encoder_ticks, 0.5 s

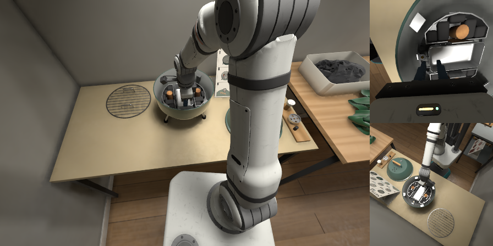R joints -24 22 118 -2 35 -76, 490 185 918, 8 2 -100, 98 19 8, 26. Torso joints 472. Camera -6 154 1490, 54 3 -84, 6 -100 0
1778,2294,3394,2029,2451,1184,26,472

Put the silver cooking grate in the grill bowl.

1702,2292,3237,2032,2623,1254,26,472
